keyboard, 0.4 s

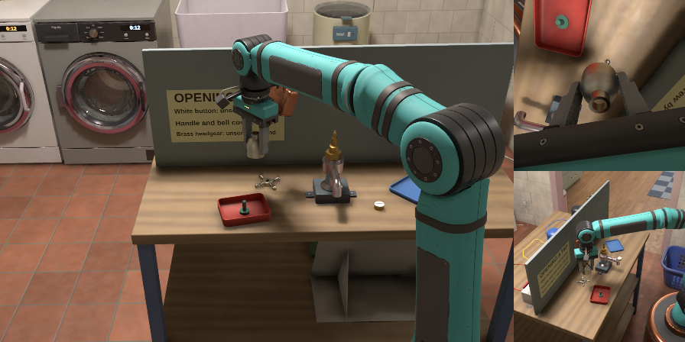R -13 658 1208, -1 100 0, -65 0 76, 47. Camera 1646, -1 52 86, 100 2 0

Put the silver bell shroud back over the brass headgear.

> d81 r46 s7 q15 x8
